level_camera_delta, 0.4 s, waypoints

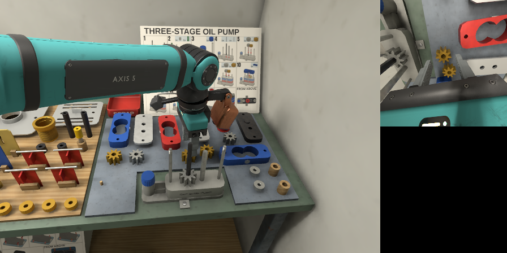R 23 453 488, 0 100 0, -28 0 96, 54. Camera 512, 3 63 78, 100 -5 0

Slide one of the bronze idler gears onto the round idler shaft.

R500529499500501500500
